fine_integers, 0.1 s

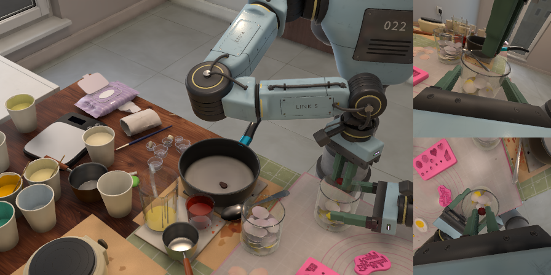R 337 -88 127, 5 -3 -100, -71 -71 -2, 17. L 343 -81 65, -25 -95 -17, -97 25 0, 89. Camera 1087 -289 849, -76 -9 -65, -12 99 0
33677,-8775,12685,28908,-12030,978,1668,34341,-8097,6509,11275,-14571,9448,8892

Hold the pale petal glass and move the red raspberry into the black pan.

33682,-8772,13485,28884,-12035,926,1442,34338,-8105,6510,11265,-14581,9437,8596
